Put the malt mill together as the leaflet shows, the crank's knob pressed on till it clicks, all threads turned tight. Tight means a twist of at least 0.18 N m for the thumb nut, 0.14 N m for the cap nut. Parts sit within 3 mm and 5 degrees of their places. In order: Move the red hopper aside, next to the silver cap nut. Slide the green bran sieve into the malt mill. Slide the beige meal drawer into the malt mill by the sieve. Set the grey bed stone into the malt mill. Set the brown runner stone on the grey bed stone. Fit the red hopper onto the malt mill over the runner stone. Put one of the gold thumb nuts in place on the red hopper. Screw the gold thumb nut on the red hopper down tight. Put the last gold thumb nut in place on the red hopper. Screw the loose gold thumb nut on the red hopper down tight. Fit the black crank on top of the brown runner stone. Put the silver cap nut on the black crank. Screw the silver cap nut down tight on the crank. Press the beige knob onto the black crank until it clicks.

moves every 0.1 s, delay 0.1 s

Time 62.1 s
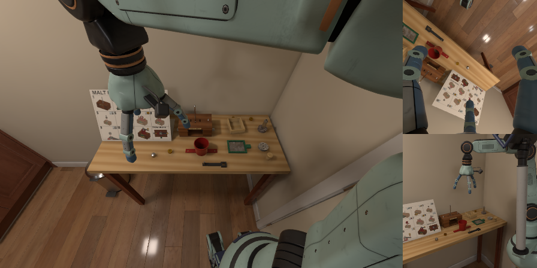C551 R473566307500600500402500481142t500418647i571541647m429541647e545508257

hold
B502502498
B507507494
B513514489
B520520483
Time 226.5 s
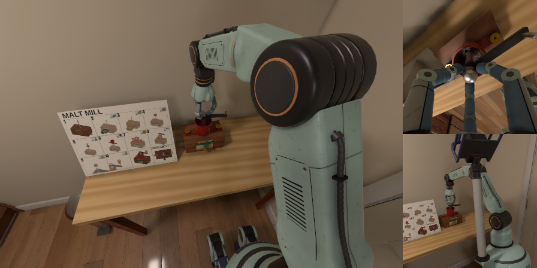C551 R505613370500600500559500419034t500474646i522511646m478512646e536526292

R500499500500496500500i501502501m499501501
R500498500500477500500
R500496500500456500500
R500497500500447500500
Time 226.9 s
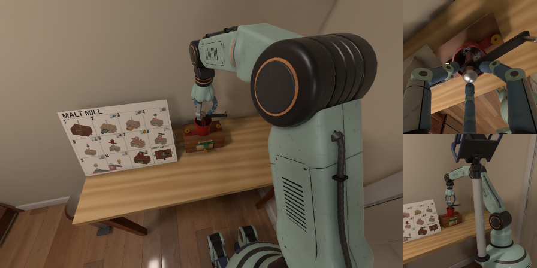C551 R505612370500600500577500436041t500472646i525514647m475514647e536526292

R500499500500446500500
R500501500500446500500
R500500500500446500500
R500500500500446500500
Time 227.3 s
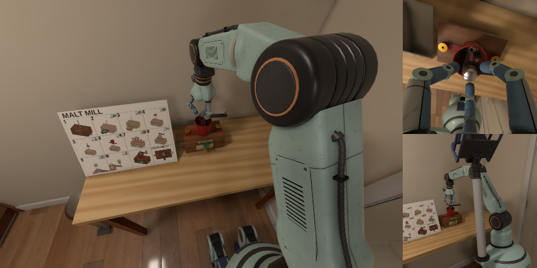C551 R505611370500600500600500502041t500472646i524514647m475514647e536526292

R500500500500446500500
R500500500500445500500
R500500500500445500500
R500500500500446500500
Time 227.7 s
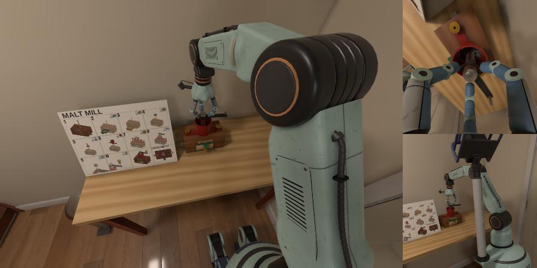C551 R505611370500600500558500582041t500472646i524514647m475514647e536526292

R500500500500446500500
R500500500500445500500
R500500500500446500500
R500500500500446500500
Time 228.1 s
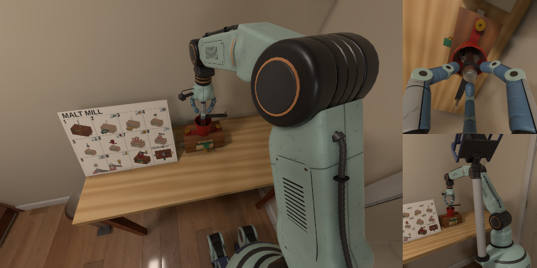C551 R505611370500600500479500598041t500472646i524514647m475514647e536526292

R500500500500446500500
R500500500500446500500
R500500500500446500500
R500500500500446499500
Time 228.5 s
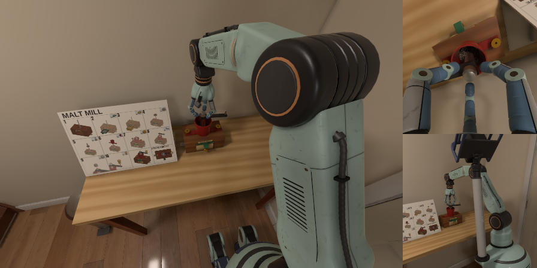C551 R505611370500600500414500551041t500472646i524514647m475514647e536526292

R500500500500446499500
R500500500500446500500
R500500500500446500500
R500500500500446500500
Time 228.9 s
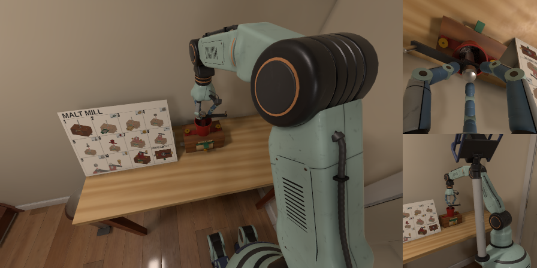C551 R505611370500600500404500471041t500472646i524514647m475514647e536526292

R500500500500446500500
R500501500500445500500
R500501500500449500500t500506500i494497500m505497500
R500500500500469500500t500512500i489494500m511494500
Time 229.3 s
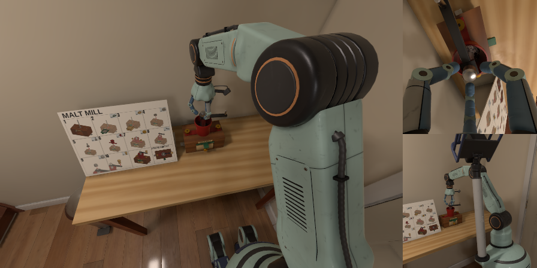C551 R505612370500600500456500410040t500472646i524514647m475514647e536526292

R500500500500490500500t500509500i493496500m508495500
Rt500504498i493496497m507496497
R500500500500500500500t500509495i487493493m512493493
Rt500515493i481489489m518489489
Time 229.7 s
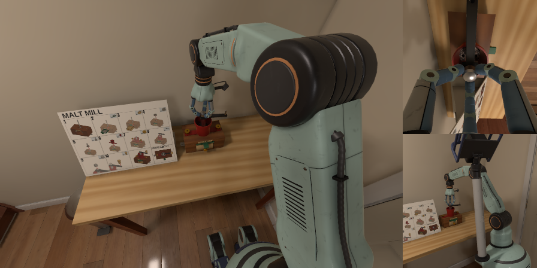C551 R505612370500600500473500404022t500480646i516509646m484509646e536526292

R500499500500504500500t500515493i481489488m518490489
R500499500500523500500i482489489
R500499500500543500500m517490490
R500498500500552500500
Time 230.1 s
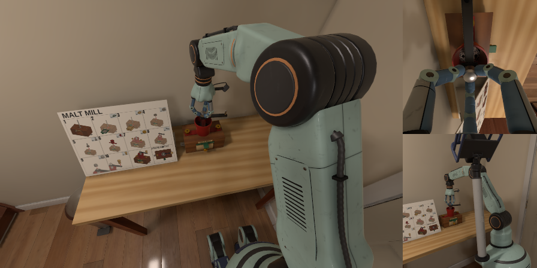C551 R505612370500600500451500413019t500482645i515509646m485509645e536526292

R500499500500555500500
R500499500500555500500
R500499499500554500500
R500499499500554500500
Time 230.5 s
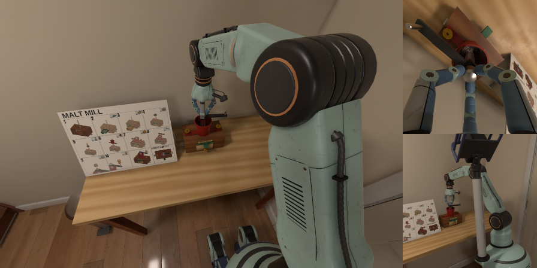C551 R505612370500600500403500477019t500482645i515509646m485509645e536526292

R500499500500555500500
R500499500500555500500
R500499500500554500500
R500499500500554501500
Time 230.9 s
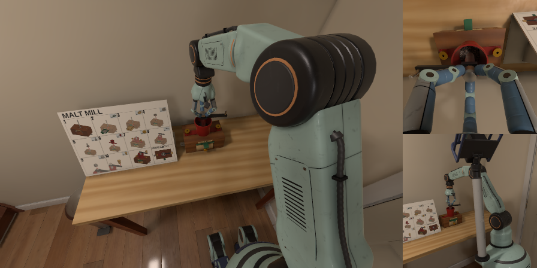C551 R505612370501600500417500556019t500482645i515509646m485509645e536527292

R500499500501554501500
R500499500500555500500
R499499500500555500500
R499499500500554500500
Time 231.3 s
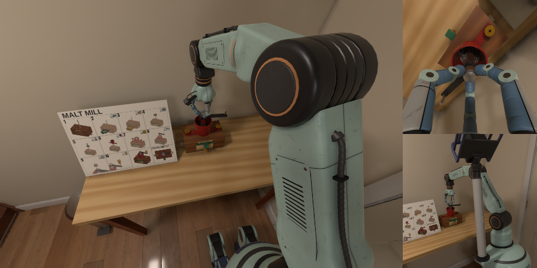C551 R505612370500600500475500597019t500482645i515509646m485509645e536526292

R500499500500554500500
R500499500501554500500
R500499500501554500500
R500499500500554500500
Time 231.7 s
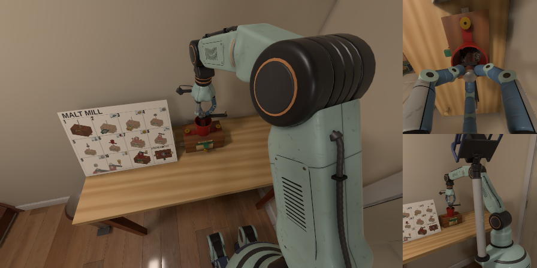C551 R505612370500600500562499578019t500482645i515509646m485509645e536526292

R500499500500555500500m516489490
R500499500500555500500
R500499500501555500500
R500499500501554500500
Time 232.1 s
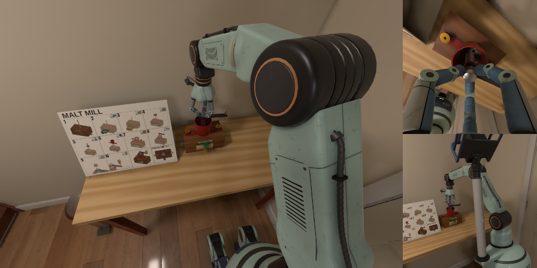C551 R505612370500600500600500506019t500482645i515509646m485509645e536526292

R500499500500554500500
R500499500500555500500
R500499500500551500500
R500499500500531500500
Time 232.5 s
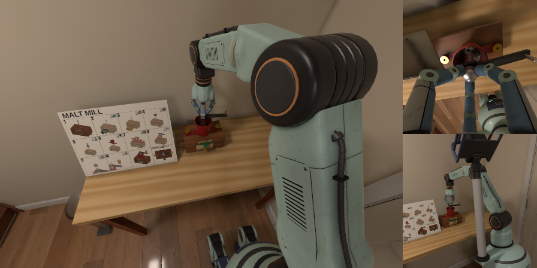C551 R505612370500600501573500432019t500482645i515509646m485509645e536526292

hold
hold
hold
hold
hold
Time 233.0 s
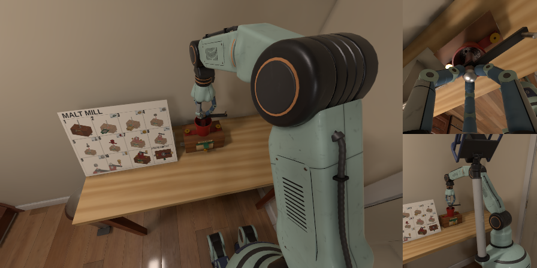C551 R505612370500600501560500420019t500482645i515509646m485509645e536526292

R500498500
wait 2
Rt500507497i491494495m508494496
Rt500499500i499500500m501500500
R500498500t500498500i502501500m498501500
Rt500496500i503502500m497502500
Rt500492500i507504499m493504499
Ri508504500m493504500
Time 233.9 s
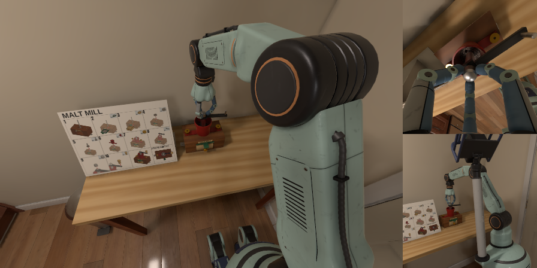C551 R505612370500600501560500420025t500479646i518511646m482510646e536526292

Rt500496501i506503501
Ri502501501
R500500500500488500500
R500500500500466500500t500499500
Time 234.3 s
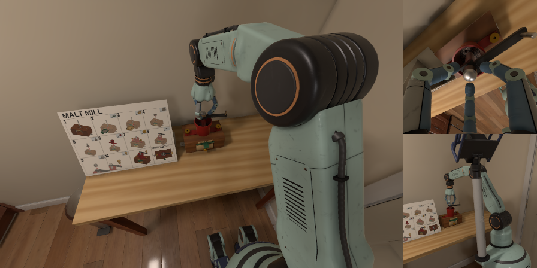C551 R505612370500600501562500421040t500472647i525514647m476514646e536526292

R500499500500451500500
R500500500500446500500
R500500500500446500500
R500500500500446500500
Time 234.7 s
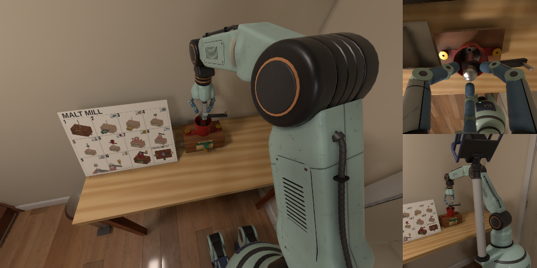C551 R505612370500600500598500482040t500471647i524514647m476514646e536526292

R500500500500446500500
R500500500500446500500
R500500500500446500500
R500500500500446500500
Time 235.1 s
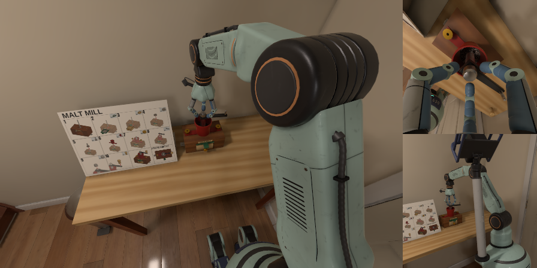C551 R505611370500600500580500560040t500471647i524514647m476514646e536526292

R500500500500445500500
R500500500500445500500
R500500500500446500500
R500500500500446499500
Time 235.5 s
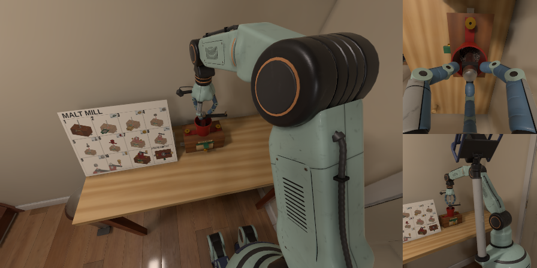C551 R505611370500600500510500599040t500471647i524514647m476514646e536526292

R500500500500445499500
R500500500500447500500
R500500500500446500500
R500500500500446500500
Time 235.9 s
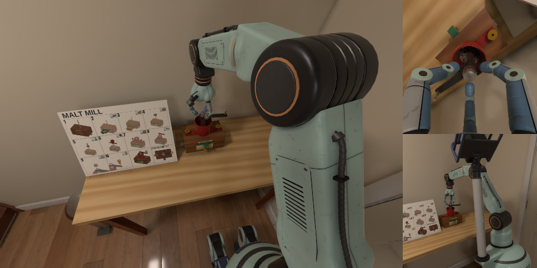C551 R505611370500600501434500575040t500471647i524514647m476514646e536526292

R500500500500445500500
R500500500500446500500
R500500500500446499500
R500500500500446499500
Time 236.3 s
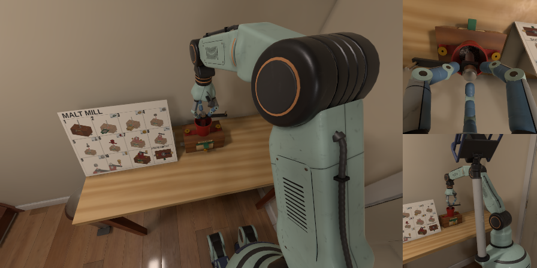C551 R505611370500600500401500512040t500471647i524514647m476514646e536526292

R500500500500445500500
R500500500500445500500
R500500500500446500500
R500500500500446500500
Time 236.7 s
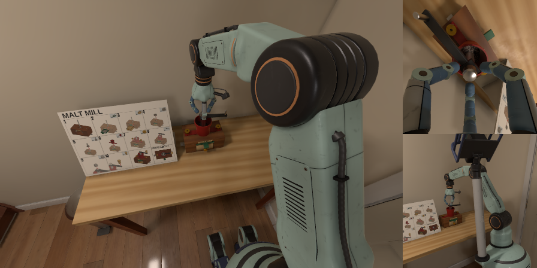C551 R505611370500600500431500427040t500471647i524514647m476514646e536526292

R500501500500458500500t500512500i490494500m509495501
R500500500500480500500
R500500500t500508500i494497499m509495500
Rt500500499i496498499
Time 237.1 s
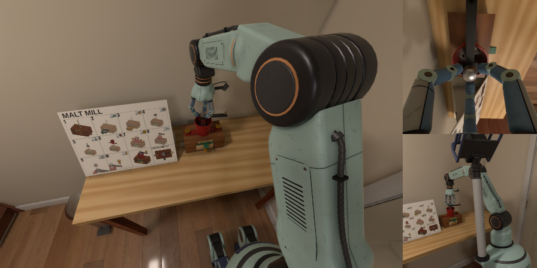C551 R505612370500600500473500404023t500481647i517510647m482510647e536526292

Rt500505497i493496496m506497496
Rt500510496i488492494m510494494
Rt500512495i485491492m513493493
Rm513492493
R499499500500512500500t500511495
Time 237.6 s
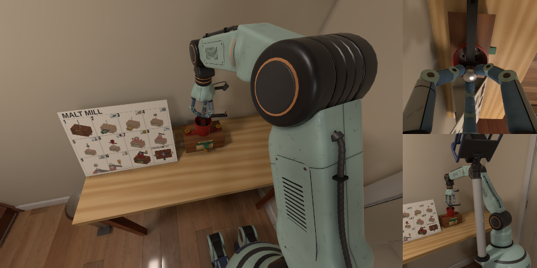C551 R505612370500600500473500404020t500482646i516509646m484509646e536526292

R499499500500534500500
R500499500500549500500m512492493
R500499500500554500500t500513494i483492491m513490492
R500499500500554500500t500514493i481491489m515489490
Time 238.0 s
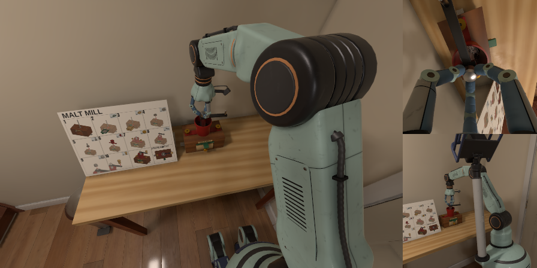C551 R505612370500600500427500432020t500482646i516508646m485510646e536526292

R500499500500555500500t500516492i480490488m517488489
R500499500500555500500
R499499500500554500500
R499499500500555500500
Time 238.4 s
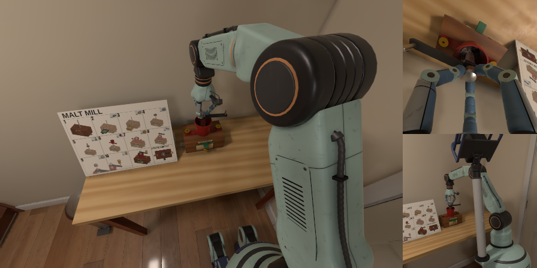C551 R505612370501600500400501508019t500483646i516508646m485509646e536526292

R500498500500554501500
R500498500501554501500
R500499500500554500500
R500499500500554500500
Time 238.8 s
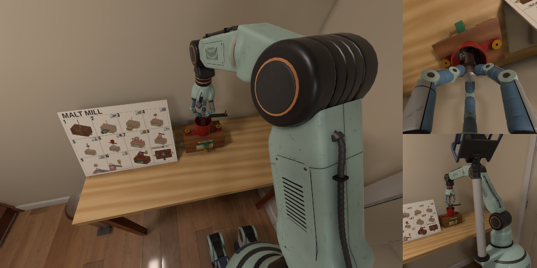C551 R505612370500600501438500578019t500482646i515508646m485509646e536526292

R500498500500555500500
R500498500500554500500
R500499500500554500500
R500499500501554500500
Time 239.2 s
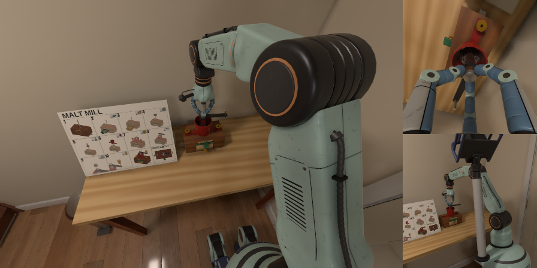C551 R505612370500600500516500599019t500483646i515508646m485509646e536527292

R500499500501554500500
R500498500500554500500
R500498500500554500500
R500499500500554500500
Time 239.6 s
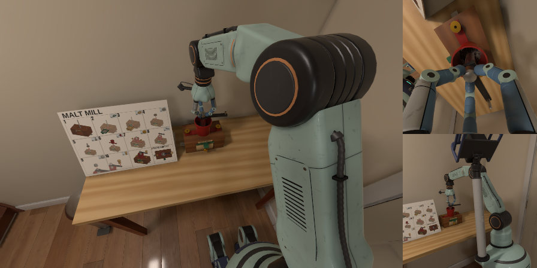C551 R505612370500600500583500555019t500483646i515508646m485509646e536527292

R500499500500555500500
R500499500500554500500
R500499499501554500500m517487489
R500498499501554500500
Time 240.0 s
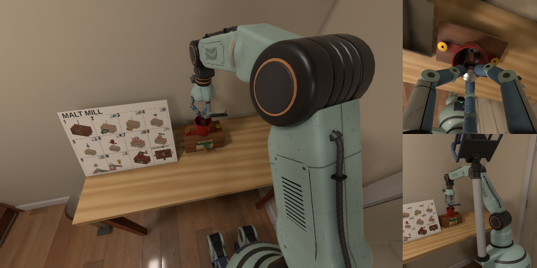C551 R505612370500600500597500476019t500483646i515508646m485509646e536526292

R500498500500554500500
R500499500499543500500
R500499499500521500500
Rt500513494i483492491m514489491
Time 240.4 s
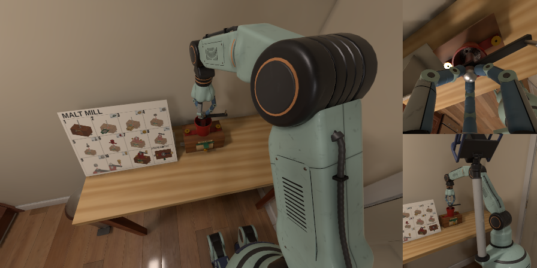C551 R505612370500600500560500420019t500483646i515508646m485509646e536526292

Rt500510495i486494493m511490493
hold
Rt500506498i493497497m506495497
Rt500501500i500499500m501500500
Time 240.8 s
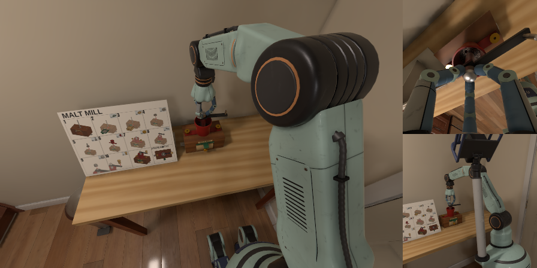C551 R505612370500600501559501419020t500482646i516508646m484509646e536526292

Rt500498500i502501500m499501500
Rt500497500i503502500m497502500
Rt500492499i507505499m492504499
Rt500491500i507505500m492504500
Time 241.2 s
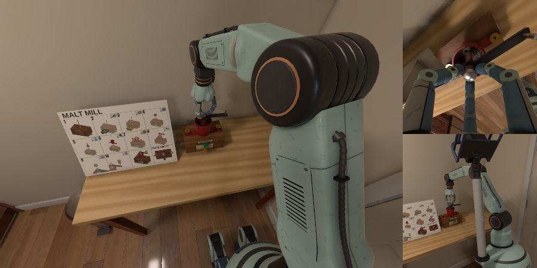C551 R505612370500600501559501419029t500477646i520511646m481511646e536526292

Rt500494500m495503500
hold
R500500500500488500500
R500499500500466500500
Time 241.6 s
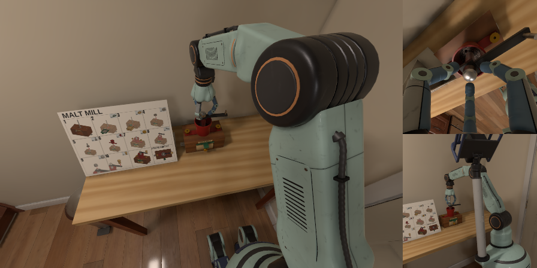C551 R505612370500600501565500424041t500471646i525514646m476514646e536526292

R500499500500451500500
R500500501500446500500
R500500501500446500500
R500500500500446500500
